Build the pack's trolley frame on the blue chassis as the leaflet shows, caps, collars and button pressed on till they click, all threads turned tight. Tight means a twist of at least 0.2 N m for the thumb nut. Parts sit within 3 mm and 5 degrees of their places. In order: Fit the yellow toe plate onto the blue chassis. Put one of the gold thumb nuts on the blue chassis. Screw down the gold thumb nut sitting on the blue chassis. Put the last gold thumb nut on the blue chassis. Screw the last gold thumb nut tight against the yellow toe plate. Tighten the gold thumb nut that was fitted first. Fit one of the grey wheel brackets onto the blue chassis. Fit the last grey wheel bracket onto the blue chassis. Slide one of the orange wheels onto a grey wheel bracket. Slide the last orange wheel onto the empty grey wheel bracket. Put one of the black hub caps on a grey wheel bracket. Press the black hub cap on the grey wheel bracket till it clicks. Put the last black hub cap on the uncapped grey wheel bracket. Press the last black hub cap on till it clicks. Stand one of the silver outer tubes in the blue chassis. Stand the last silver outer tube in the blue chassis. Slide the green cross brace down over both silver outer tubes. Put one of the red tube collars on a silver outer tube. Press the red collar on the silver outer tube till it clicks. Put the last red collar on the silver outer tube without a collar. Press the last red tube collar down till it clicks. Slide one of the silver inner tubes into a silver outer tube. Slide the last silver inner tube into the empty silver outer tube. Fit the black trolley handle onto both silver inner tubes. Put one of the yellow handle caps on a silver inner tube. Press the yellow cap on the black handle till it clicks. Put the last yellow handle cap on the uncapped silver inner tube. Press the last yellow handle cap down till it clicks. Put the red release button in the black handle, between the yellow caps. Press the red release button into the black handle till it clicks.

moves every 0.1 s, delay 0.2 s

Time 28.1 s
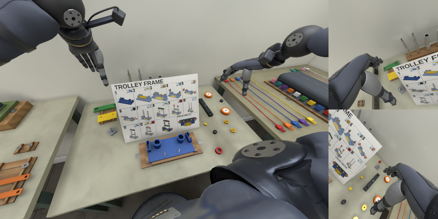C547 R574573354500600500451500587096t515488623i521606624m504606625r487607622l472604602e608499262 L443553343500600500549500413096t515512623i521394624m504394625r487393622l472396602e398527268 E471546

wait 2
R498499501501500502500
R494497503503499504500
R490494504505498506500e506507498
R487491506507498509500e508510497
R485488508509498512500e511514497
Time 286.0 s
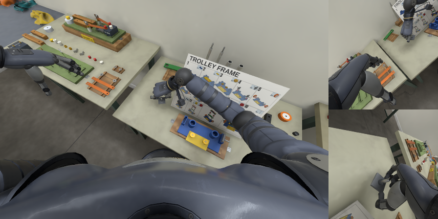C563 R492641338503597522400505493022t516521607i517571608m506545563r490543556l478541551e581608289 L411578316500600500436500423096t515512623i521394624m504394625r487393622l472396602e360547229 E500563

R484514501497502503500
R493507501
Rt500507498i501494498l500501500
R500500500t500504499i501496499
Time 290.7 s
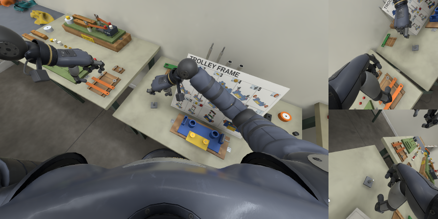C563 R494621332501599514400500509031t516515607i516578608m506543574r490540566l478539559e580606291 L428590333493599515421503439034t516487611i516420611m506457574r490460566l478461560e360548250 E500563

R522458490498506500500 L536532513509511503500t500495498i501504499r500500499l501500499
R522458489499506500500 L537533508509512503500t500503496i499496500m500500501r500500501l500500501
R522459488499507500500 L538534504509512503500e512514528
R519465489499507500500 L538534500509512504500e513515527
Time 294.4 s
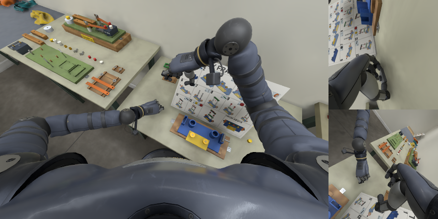C563 R512588323502599511404499528031t516515607i516578608m506543574r490540566l478539559e590594298 L483653333501568573400503499022t514479606i517428607m506456571r490460564l479461557e386594277 E500563

L500486500t501493499i501506499m500500497r500500497l500500498
L500489499t500496499i500504500m500500497r500500497l500500498
L500494499m500500497l500499498
Li500504499m500500497r500499498l500499498
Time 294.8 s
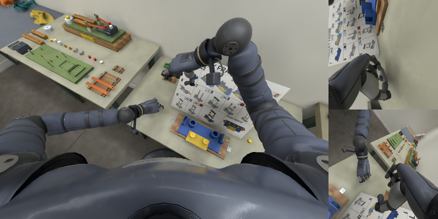C563 R512588323502599511404499528031t516515607i516578608m506543574r490540566l478539559e590594298 L483650333501568573400503499022t516479607i517429607m506456568r490460560l479461555e385592278 E500563

Lm500499498
hold
L503497498497498499500r499499499l500499499
L509493495491493498500e509499511
L514491493487489498500e513500516
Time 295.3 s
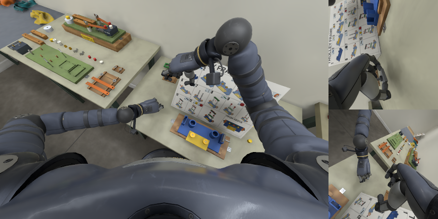C563 R512588323502599511404499528031t516515607i516578608m506543574r490540566l478539559e590594298 L483648333501568573400503499022t516479607i517428608m506456564r491459558l479460552e384591278 E500563

L515490492486489498500r500498499
L514491492486489498500
L512491492485489497500
L511491492485490496500
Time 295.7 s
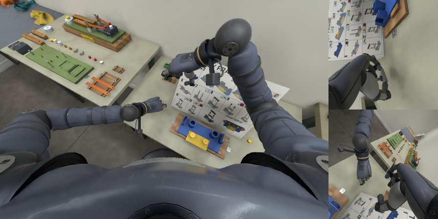C563 R512588323502599511404499528031t516515607i516578608m506543574r490540566l478539559e590594297 L487646330495580560401505485022t516479607i517428608m506455564r490458557l478459551e389592283 E500563

L511492493486490496500
L511493493486490495500
L510493493486490495500
L509493493486489494500t499496498
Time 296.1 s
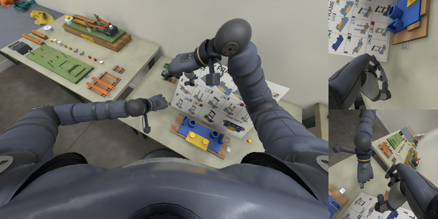C563 R512588323502599511404499528031t516515607i516578608m506543574r490540566l478539559e590594297 L492643326491590543404505471022t516479607i517428608m506455564r490457556l478459551e394593288 E500563

L508493494486489494500
L508494494486490494500
L509495493487490493500
L509495493487490492500
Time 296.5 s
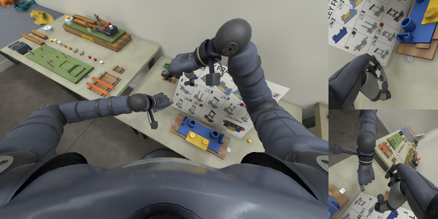C563 R512588323502599511404499528031t516515607i516578608m506543574r490540566l478539559e590594297 L496640322495598519412504453022t515479606i517428608m506455564r490457556l478459551e398595290 E500563

L508494493487489492500e503503500
L509494492487489492500
L510495492488490492500
L511496491488490492500
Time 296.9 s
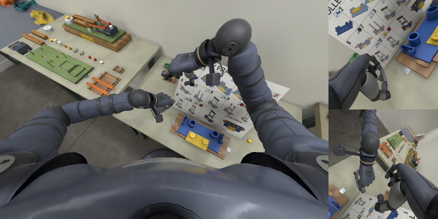C563 R512588323502599511404499528031t516515607i516578608m506543574r490540566l478539559e590594298 L501637318505600498421503439022t515479606i517428608m506455564r490457556l478459551e400596290 E500563

L512496492488489492500
L513496491487490492500
L514496491487490491500
L516497491488490491500
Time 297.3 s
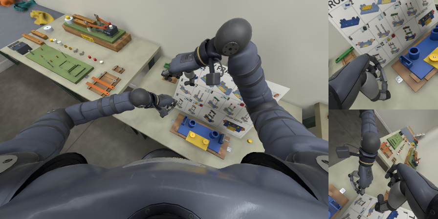C563 R512588323502599511404499528031t516515607i516578608m506543574r490540566l478539559e590594298 L506635314518597482432499427022t515479606i517428608m506455564r490457556l478459551e402600288 E500563

L517497491488490492500
L520498491487491492500
L522499491486491492500
L522499491486492493500
